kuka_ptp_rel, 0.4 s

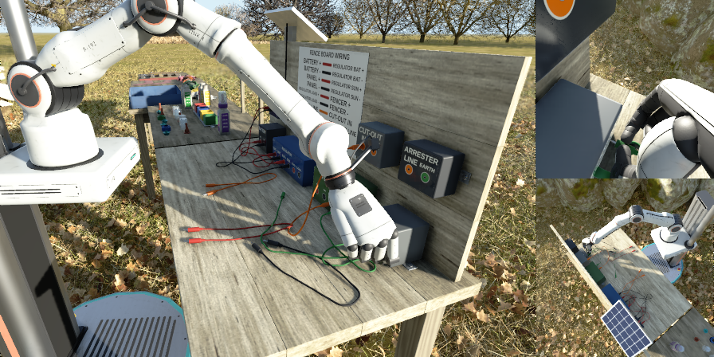R joints 15 57 76 149 -26 -77, 810 -218 29, 26 27 -93, 31 -93 -19, 0, tips 25 53 155, 26 78 157, 9 64 89, -14 61 79, -32 60 72. Torso joints 591. Base. Camera 520 -806 495, 6 91 -42, 100 -7 0

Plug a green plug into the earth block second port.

PTP_REL {A1 0.13, A2 -0.07, A3 0.23, A4 -0.34, A5 0.74, A6 -0.41}
SET_thumb({thumb_x 2.3, thumb_y 11.2, thumb_z -7.0})
SET_index({index_x 3.6, index_y -10.5, index_z -8.7})
